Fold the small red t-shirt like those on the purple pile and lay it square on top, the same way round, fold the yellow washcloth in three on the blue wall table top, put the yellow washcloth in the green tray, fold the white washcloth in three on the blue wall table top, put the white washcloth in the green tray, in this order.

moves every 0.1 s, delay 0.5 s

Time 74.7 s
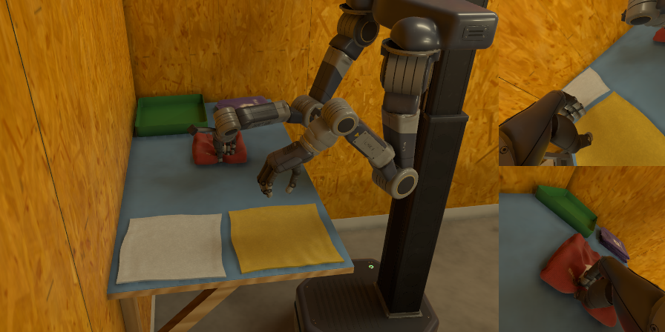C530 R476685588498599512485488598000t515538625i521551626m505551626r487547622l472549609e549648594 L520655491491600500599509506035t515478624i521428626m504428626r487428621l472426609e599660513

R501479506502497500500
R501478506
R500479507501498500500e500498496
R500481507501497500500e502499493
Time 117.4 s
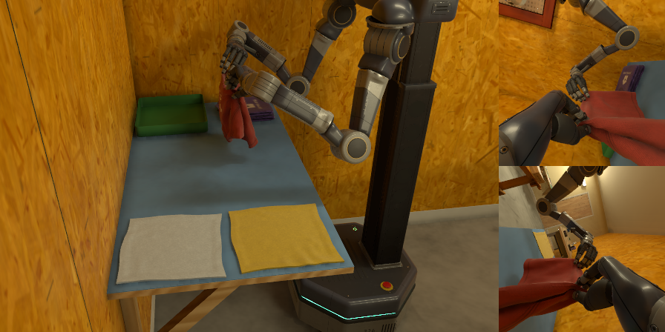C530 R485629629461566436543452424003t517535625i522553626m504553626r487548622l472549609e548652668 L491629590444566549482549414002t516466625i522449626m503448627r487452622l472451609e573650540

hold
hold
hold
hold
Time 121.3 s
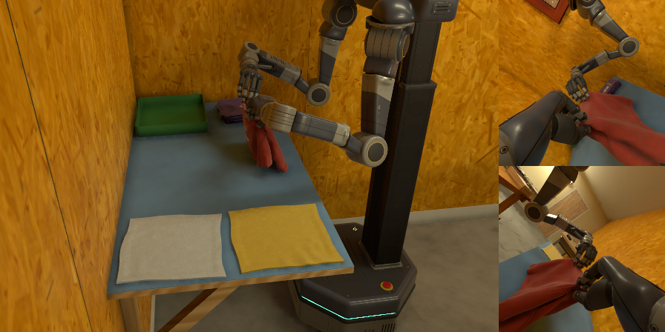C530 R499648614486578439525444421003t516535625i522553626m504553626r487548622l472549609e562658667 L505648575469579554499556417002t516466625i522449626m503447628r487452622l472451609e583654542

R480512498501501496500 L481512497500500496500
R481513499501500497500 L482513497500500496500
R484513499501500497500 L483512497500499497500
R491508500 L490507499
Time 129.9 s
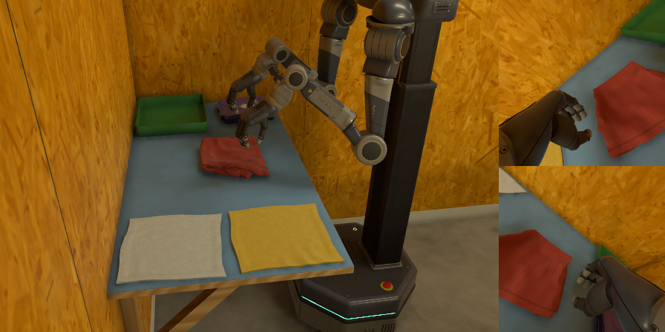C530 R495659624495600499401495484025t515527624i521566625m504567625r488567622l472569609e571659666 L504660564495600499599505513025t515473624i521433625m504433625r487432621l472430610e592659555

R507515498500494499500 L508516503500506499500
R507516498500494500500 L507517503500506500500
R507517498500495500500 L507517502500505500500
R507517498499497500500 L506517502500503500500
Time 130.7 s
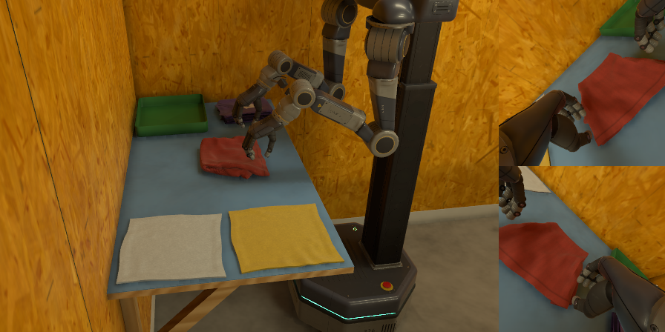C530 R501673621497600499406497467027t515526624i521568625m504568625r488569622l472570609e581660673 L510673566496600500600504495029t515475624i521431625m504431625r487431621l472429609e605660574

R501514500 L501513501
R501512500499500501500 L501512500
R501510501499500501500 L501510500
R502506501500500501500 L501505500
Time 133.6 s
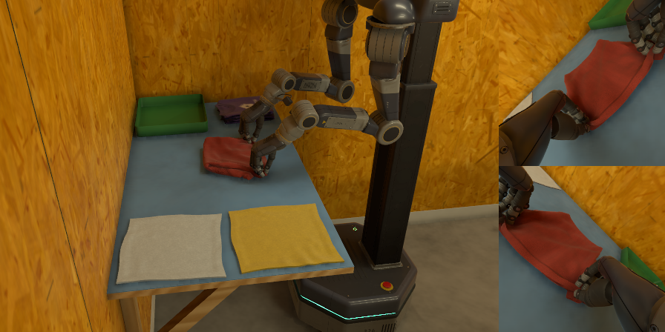C530 R503685621494600497407493464002t515540626i521557626m503556625r488547622l472549609e589660677 L512686567496600500600504492000t514461626i520448626m504448625r487453622l473451609e609657586

Ri493483492
Ri492484493
hold
Ri495482492
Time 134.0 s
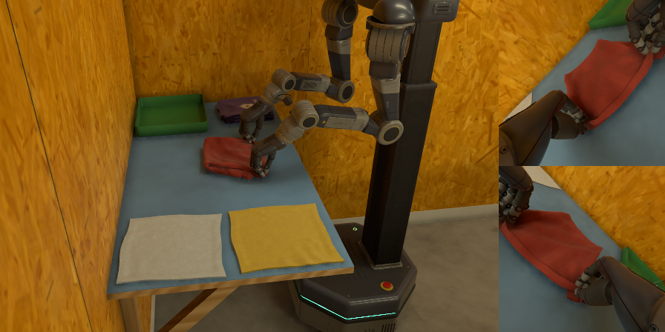C530 R503686621494600498407493464000t516544624i525555626m504554625r488548622l472550609e589660677 L512686567496600500600504492000t515460626i520447626m505447625r487453622l473451609e609657586

Rt507528485
hold
hold
hold
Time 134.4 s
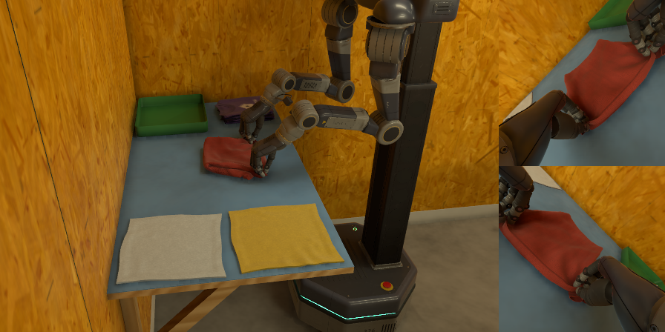C530 R503686620494600497407494463000t511546623i519554626m502555625r488548622l472550609e589660677 L512686567496600500600504492000t515460626i521447627m505447625r487453622l473451609e610657586

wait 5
Le503501493
Le504501488
Le504501488
Le503502490
Le503502491
Le503501491
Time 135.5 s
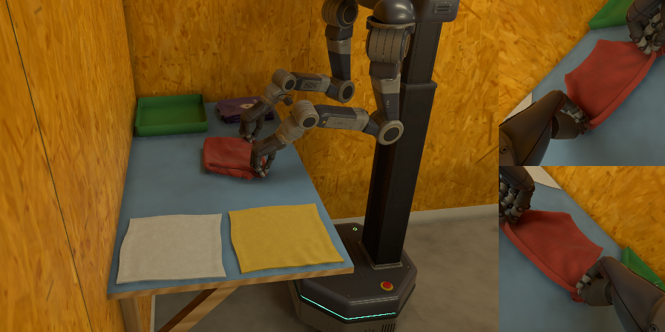C530 R503686621494600498407494463000t510546623i518554626m502556625r488548622l472550609e589660677 L512686567496600500600504492000t515460626i521447627m505447625r487453622l473451609e610658585

R501503502 L502502500
R504500502 L505499501500500500500
R508497502 L508495501
R511494502 L510493502500500501500
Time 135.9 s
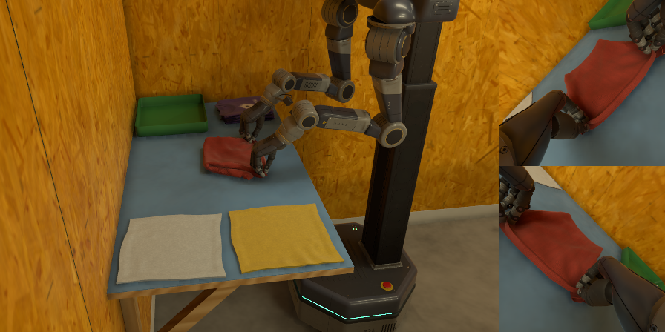C530 R503686621494600498407494463000t510546623i518554626m502556625r488548622l472550609e589660677 L512686567496600500600504492000t515460626i521447627m505447625r487453622l473451609e611658580

R513493503 L513492502
R515493503 L516493502
R518495502 L519495503
R521496503 L521497503
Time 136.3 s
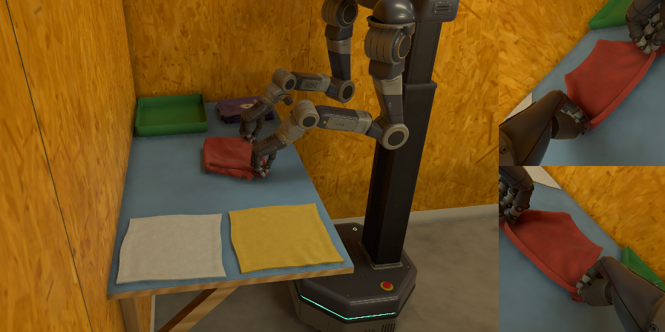C530 R504685621495600498407494463000t510546623i518554626m502556626r488548622l472550609e590660678 L513686567496600500600504492000t515460626i521446627m505447625r487453622l473451609e613658581

R522497503 L521497503
R521497503 L519497503e518490509
R516496502 L515496502e515494501
R509494501500500499500 L509494501500500499500e507499496
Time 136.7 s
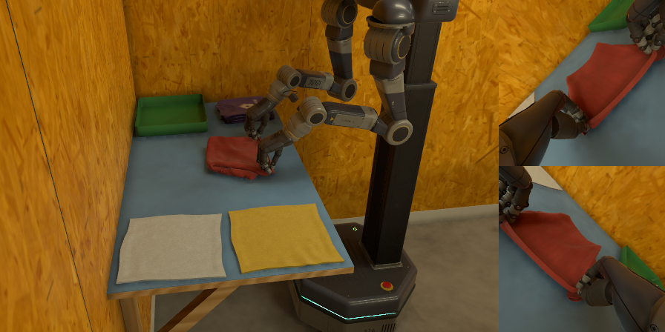C530 R511682622495600498407495463000t510546623i518554626m502556626r488548622l472550609e593659681 L520683568495600501600505492000t515460626i521446627m505447625r487453622l473451609e619655586

R504492500501500498500 L503491500500500498500e499503493
R501489500501500498500 L500488500e493505491
R500486500501500498500 L500486500500500498500e490507491
R500484500501500498500 L500484500500500497500e488508491
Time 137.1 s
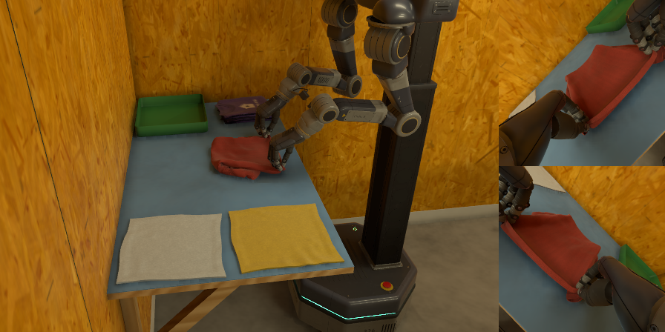C530 R519681623495600498407495463000t510546623i518554626m502556626r488548622l472550609e599657686 L528681569495600500600505492000t515460626i521446627m505447625r487453622l473451609e626651590

R501484500 L500484500e487507491
R501486500501500498500 L500485500500500499500e489506491
R501489500 L501489501500500499500
L501495500
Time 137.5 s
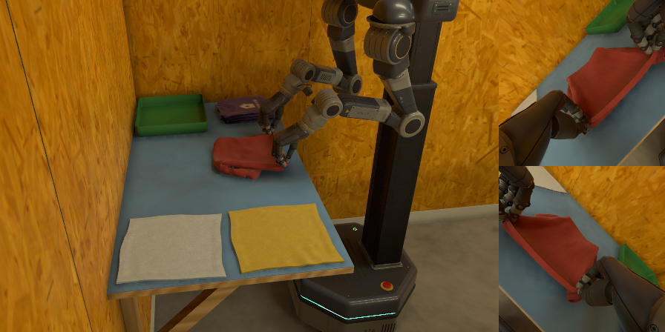C530 R520677624497600499407497464000t510546623i518554626m502556626r488548622l472550609e596658684 L529677570497600500600503492000t515460626i521446627m505447625r487453622l473451609e624653587

hold
hold
hold
R501499500
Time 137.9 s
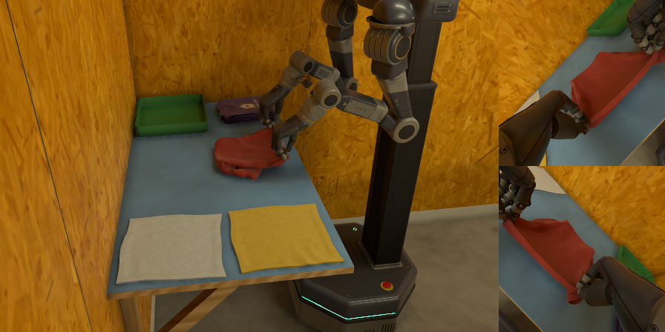C530 R520670623500600500407500464000t510546623i518554626m502556626r488548622l472550609e591659680 L529670570499600500600501492000t515460626i521446627m505447625r487453622l473451609e620656583

R500496500 L500496500
R499490500 L499490500
R497484500 L497484500
R496480500 L495480500500499500500
R494477499500501500500 L494478499
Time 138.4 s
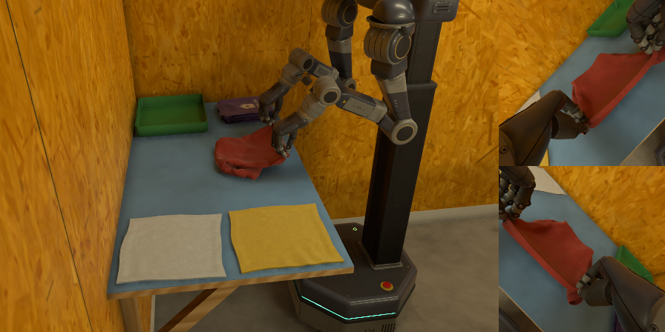C530 R520670623500600500407500464000t510546623i518554626m502556626r488548622l472550609e591659680 L529670570500600500600500492000t515460626i521446627m505447625r487453622l473451609e619656583

R493476499 L493477498500499500500
R492476499500501500500 L491476499
R490476499500501501500 L489475499500499501500
R488476498499501502500 L488476498
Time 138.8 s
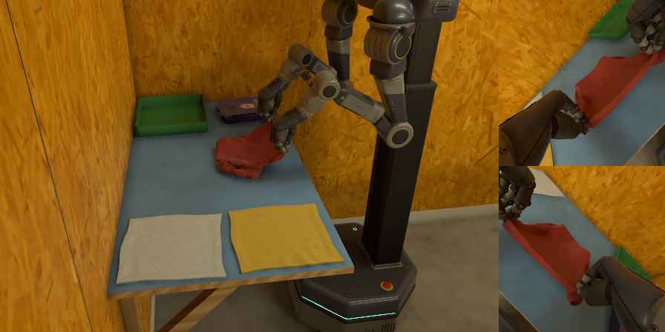C530 R519663623500600500407500464000t510546623i518554626m502556626r488548622l472550609e586660677 L527663569500600500600500493000t515460626i521446627m505447625r487453622l473451609e613658578

R487477498499501502500 L487478498500499501500
R486479498500502502500 L485480498500498502500
R485482498500502502500 L485481499500498502500
R485484499e483494485 L486483498500499502500
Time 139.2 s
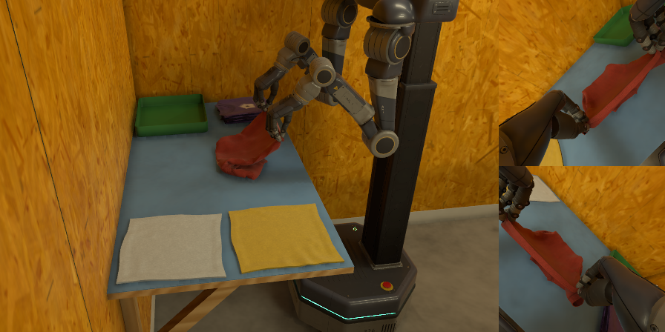C530 R515653623499600500406499465000t510546623i518554626m502556626r488548622l472550609e574660669 L523653569499600500600501494000t515460626i521447627m505447625r487453622l473451609e598660567

R487487499499501501500e486494488 L487487498
R491491499 L491491499500499501500
R496495500500500501500 L497495500
L500498501500500501500
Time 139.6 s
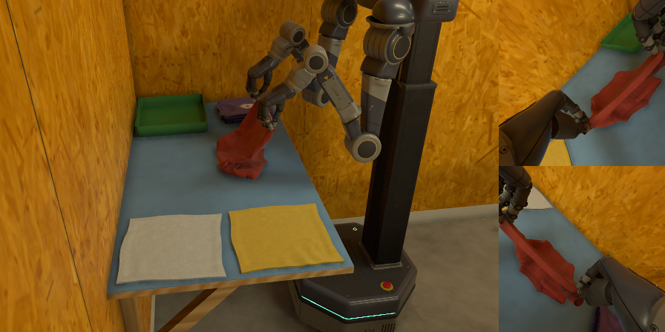C530 R508644621497600499405496468000t510546623i518554626m502556626r488548622l472550609e563657662 L516644568497600500600503497000t515460626i521447627m505447625r487453622l473451609e583658557

L501499501
hold
hold
R501500501
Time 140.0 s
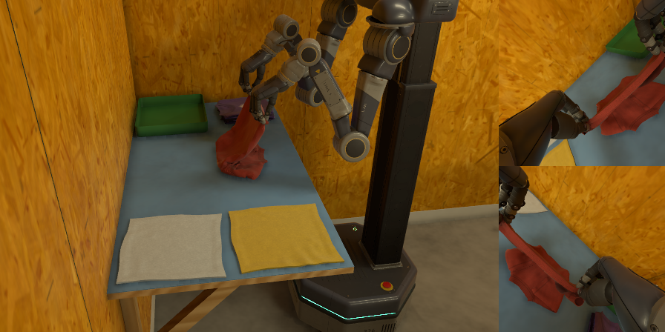C530 R503640621496600498405495468000t510546623i518554626m502556626r488548622l472550609e559655658 L512640567495600500600505497000t515460626i521447627m505447625r487453622l473451609e576656554

R501501501
hold
hold
hold
B503501500
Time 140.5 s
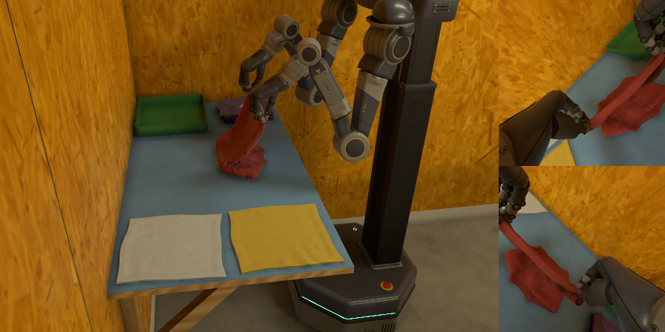C530 R503640621495600498405495468000t510546623i518554626m502556626r488548622l472550609e559655658 L512640567495600500600505497000t515460626i521447627m505447625r487453622l473451609e577656554

B513503500
B526506500
B537508501
B542509501
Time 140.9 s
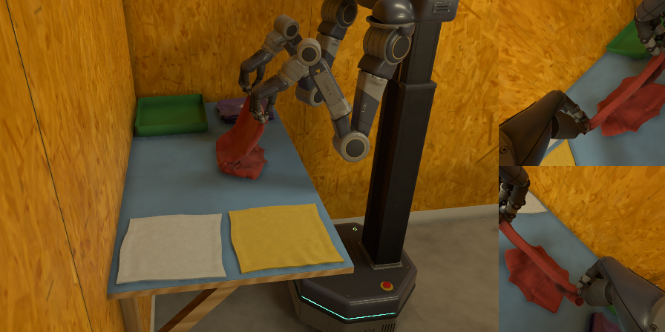C530 R503640621495600498405495468000t510546623i518554626m502556626r488548622l472550609e559656658 L512640567495600500600505497000t515460626i521447627m505447625r487453622l473451609e577656554

B539508501
B529507500
B515504500
hold
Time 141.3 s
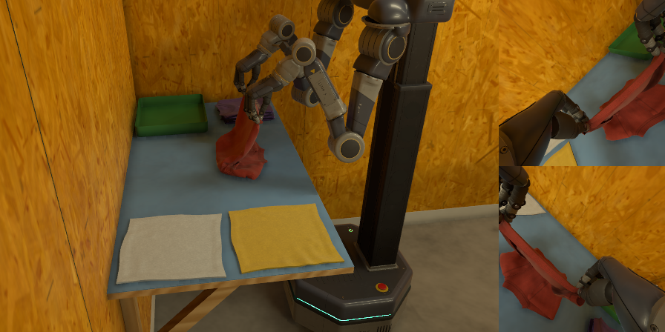C530 R495640617495600498405495468000t510546623i518554626m502556626r488548622l472550609e549656655 L503639563494600500600506497000t515460626i521447627m505447625r487453622l473451609e567656550

hold
hold
hold
hold
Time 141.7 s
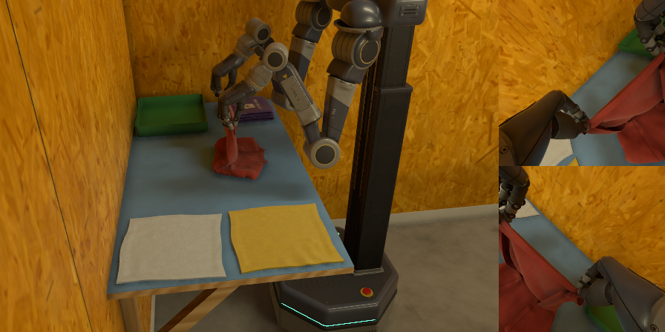C530 R480640611496600499405495468000t510546623i518554626m502556626r488548622l472550609e537656650 L489640557495600500600505497000t515460626i521447627m505447625r487453622l473451609e555656545

hold
hold
hold
hold
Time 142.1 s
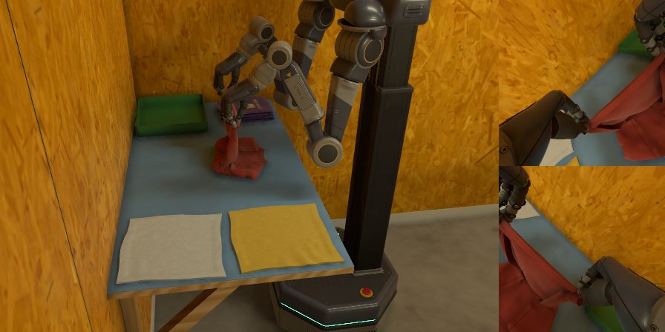C530 R482640612495600498405495468000t510546623i518554626m502556626r488548622l472550609e537656650 L490639558495600500600505497000t515460626i521447627m505447625r487453622l473451609e555656545

hold
hold
hold
hold
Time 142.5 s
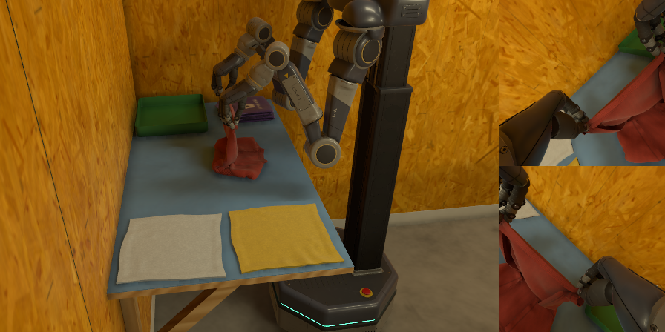C530 R482640612495600498405495468000t510546623i518554626m502556626r488548622l472550609e537656650 L490640558495600500600505497000t515460626i521447627m505447625r487453622l473451609e555656545

R493496502 L493496502
R485492503500501499500 L485492503500499499500
R480491503 L480492503500499498500
R477492503501501499500 L477493502500499498500
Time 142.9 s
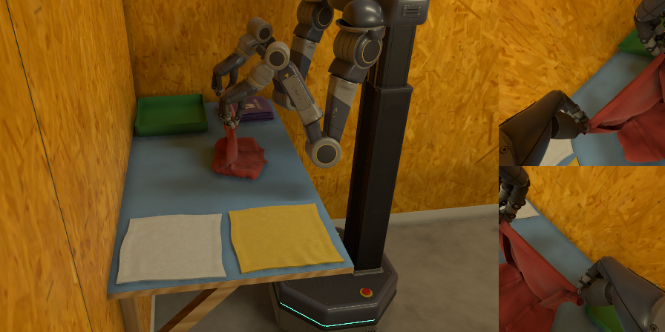C530 R481640612495600498405495468000t510546623i518554626m502556626r488548622l472550609e537656650 L490640558495600500600505497000t515460626i521447627m505447625r487453622l473451609e555656545

R475493503501502498500 L475493502500499499500
R474494502 L474493503500499499500
R473495502500501499500 L472495502500498498500
R470498502500502498500 L470498502500498498500
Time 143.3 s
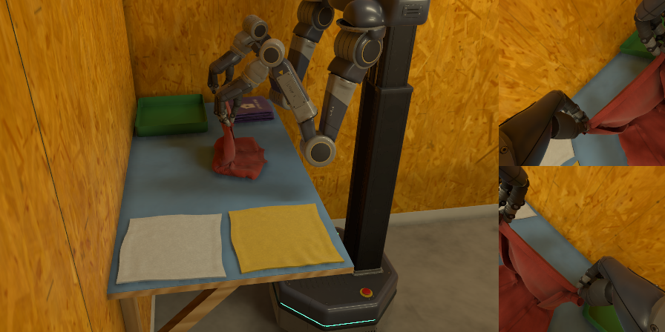C530 R474637613497600499405497469000t510546623i518554626m502556626r488548622l472550609e532653647 L482637559497600500600503498000t515460626i521447627m505447625r487453622l473451609e548653543

R468502501501502498500 L468502501500499498500
R467505500501501498500 L467505500500499498500
R466508499501501497500 L466508498500498498500
R466512498501502497500 L465512498500498497500
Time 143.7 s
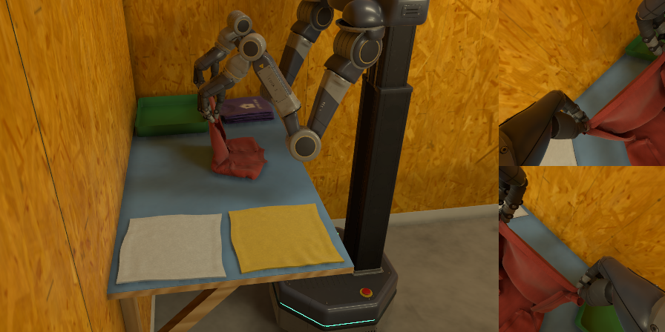C530 R462635614500600500404500471000t510546623i518554626m502556626r488548622l472550609e523648645 L470635560500600500600500501000t514460626i521447627m505447625r487453622l473451609e537647541

R466515498500502497500 L466515498500499497500
R467516497500501498500 L467516498500499498500
R467518497501501498500 L467518497500499498500
R468520498501501498500i502480491 L468520497500499498500
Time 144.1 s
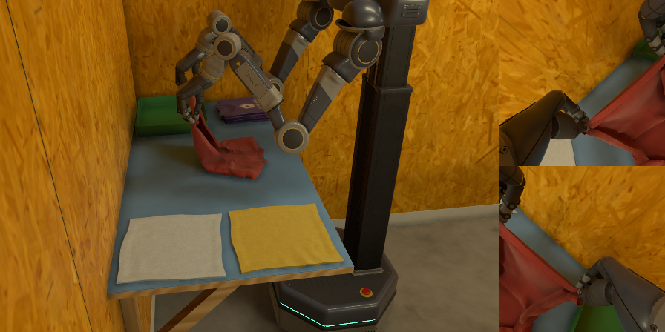C530 R446638613505600502404506473000t510546623i518555626m502556626r488548622l472550609e516643643 L454638559505600500600495503000t514460626i521447626m505447625r487453622l473451609e529642541

R470522498500500499500 L470523497500500498500
R472525497500500499500 L472525497500500499500
R478527498501500499500m502489495 L478526497500500499500
R484527499 L484528498500500499500
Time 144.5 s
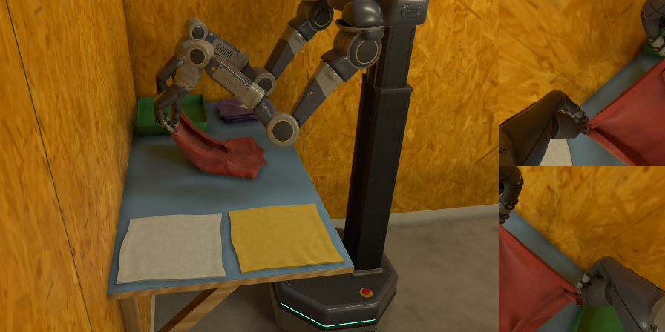C530 R433645612510599502404510475000t510546623i518555626m502556626r488548622l472550609e510638642 L441645558510599500599490504000t514460626i521447626m505447625r487453622l473451609e523636542

R490529499500500500500 L490529499
R494531499 L494531499
R497530499 L497531500
R499528500 L499529500
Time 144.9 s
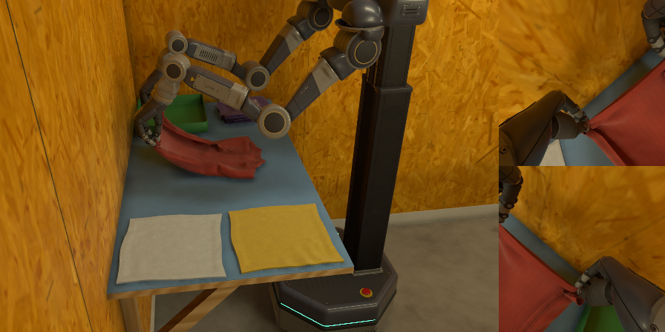C530 R420658611514599504404514475000t511546623i520555626m503556626r488548622l472550609e505632642 L428657557514599501599486504000t514460626i521447626m505447625r487453622l473451609e518631544

R501526500 L501526500
R502524500 L502524500
R503521500 L503520501
R503517501 L504517501e502502498
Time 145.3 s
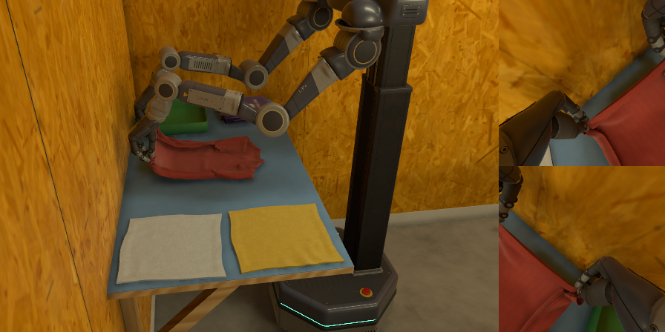C530 R416671610514599504404515475000t511546623i520554626m504556626r488548622l472550609e505633643 L424671556514599501599486504000t514460626i521447626m505447625r487453622l473451609e519633546

R503510501 L503510500
hold
hold
hold
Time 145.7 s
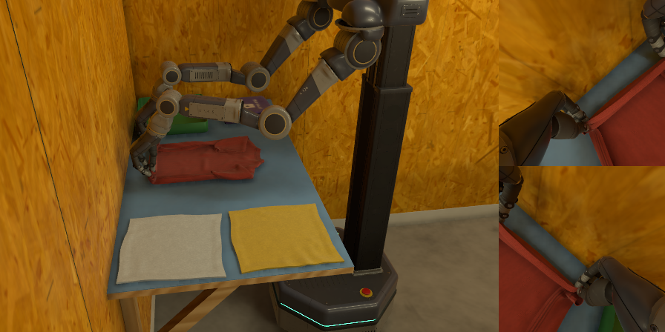C530 R417681610514599504404514475000t511546623i520554626m504556626r488548622l472550609e507635644 L425681556514599501599486504000t514460626i521447626m505447625r487453622l473451609e521635547

hold
hold
hold
hold
R501498500
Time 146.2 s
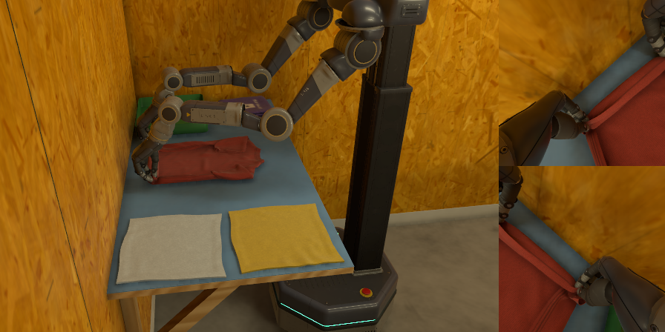C530 R417683610514599504404514475000t511546623i520554626m504556626r488548622l472550609e508636644 L425683556514599501599486504000t514460626i521447626m505447625r487453622l473451609e521636546

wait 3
R498499500499500502500 L497498500500500502500
R494498500499500504500 L494498499500500504500
R492498500499500506500 L492498499499500506500
R492498499498500507500 L492498499499500507500
R493500499498500506500 L493499499500500507500
R493501500498501506500 L494501499500500506500
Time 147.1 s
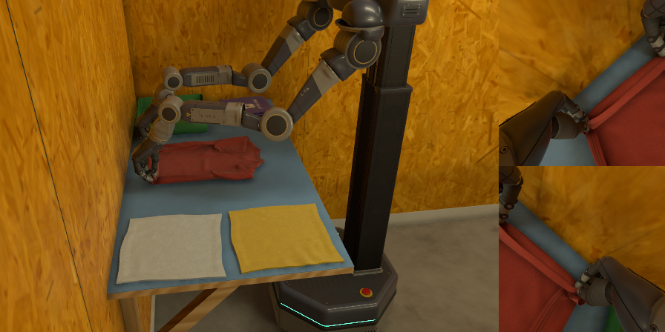C530 R417683610513599504404514475000t511546623i520554626m504556626r488548622l472550609e508636644 L425683556514599501599486504000t514460626i521447626m505447625r487453622l473451609e521636546

R495502500499501506500 L495502499500500506500
R497501500499500505500 L497502500500500505500
R499500500 L499500500
hold
